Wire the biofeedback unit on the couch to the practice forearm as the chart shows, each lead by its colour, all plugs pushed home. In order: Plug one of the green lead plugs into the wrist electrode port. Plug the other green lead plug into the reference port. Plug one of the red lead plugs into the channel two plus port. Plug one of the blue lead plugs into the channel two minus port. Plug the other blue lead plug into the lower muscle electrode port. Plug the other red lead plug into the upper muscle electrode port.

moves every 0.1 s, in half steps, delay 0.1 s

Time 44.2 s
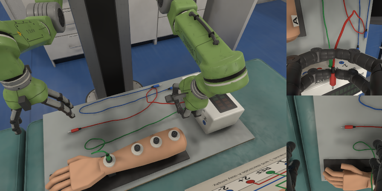C550 R425613324500600500593500538126t518426647i518574647m482574647r482426647e417573397 L532621343485590541469456584000t519505630i518496630m482488629r482509629e522553391

L506604504t499481485
L502592502498500498500
L500570502
L500544502e500530500
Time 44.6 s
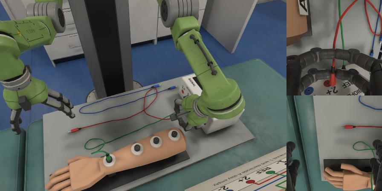C550 R425613324500600500593500538126t518426647i518574647m482574647r482426647e417574397 L533640343484589542468455583000t518505630i518496630m482488629r482509629e524563389

L498522502e498522506
hold
hold
L500498502498500500500
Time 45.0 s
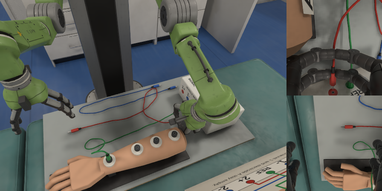C550 R425613324500600500593500538126t518426647i518574647m482574647r482426647e417574397 L533642343485590541468456584000t518505630i518496630m482488629r482509629e523566389

hold
hold
L504498504500500502500
L508496506
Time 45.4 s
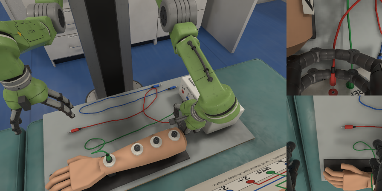C550 R425613324500600500593500538126t518426647i518574647m482574647r482426647e417574397 L533643343484590541468456584000t518505630i518496630m482488629r482509629e524566390

L508496506498500502500
L506498506
L504498506
L506498504
